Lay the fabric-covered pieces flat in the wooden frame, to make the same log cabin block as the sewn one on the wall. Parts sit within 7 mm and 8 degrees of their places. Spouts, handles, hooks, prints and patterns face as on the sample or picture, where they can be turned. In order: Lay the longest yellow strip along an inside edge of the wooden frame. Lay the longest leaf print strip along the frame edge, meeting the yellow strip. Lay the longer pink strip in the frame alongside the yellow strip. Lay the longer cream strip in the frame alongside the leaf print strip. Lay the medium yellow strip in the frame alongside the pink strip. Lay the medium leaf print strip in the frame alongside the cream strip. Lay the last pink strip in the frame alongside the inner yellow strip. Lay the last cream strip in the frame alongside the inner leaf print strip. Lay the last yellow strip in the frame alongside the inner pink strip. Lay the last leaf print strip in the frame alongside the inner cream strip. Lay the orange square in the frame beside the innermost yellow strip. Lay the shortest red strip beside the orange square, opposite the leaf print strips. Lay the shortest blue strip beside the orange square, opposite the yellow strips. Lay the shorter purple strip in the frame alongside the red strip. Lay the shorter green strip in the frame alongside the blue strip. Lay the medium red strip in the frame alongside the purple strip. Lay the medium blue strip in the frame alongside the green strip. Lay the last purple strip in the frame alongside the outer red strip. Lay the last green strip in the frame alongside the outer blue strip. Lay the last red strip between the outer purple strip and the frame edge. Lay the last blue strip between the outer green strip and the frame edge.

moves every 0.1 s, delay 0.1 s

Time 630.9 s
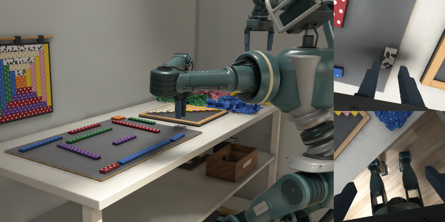C513 R599528673500600500589499546110e672487681 L514592621500600499550501587030e498544548

L499521499
L500515500
L500507500
L500503500
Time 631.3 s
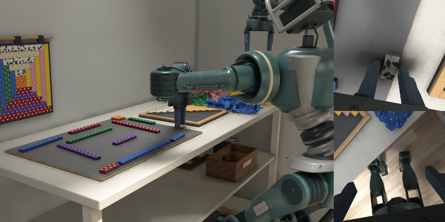C513 R599528673500600500589499546110e672487681 L514599620500600499552501586030e499544547

hold
L500500500500500500487
hold
hold
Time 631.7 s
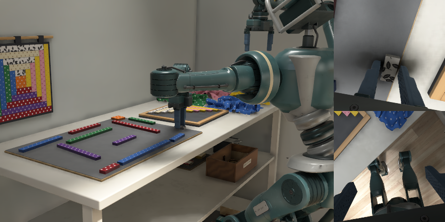C513 R599528673500600500589499546110e672487681 L514600620500600499552501586025e499544547

hold
hold
L500500500500500500495
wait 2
L500492500
L500484501500499500500
L500478506500495500500
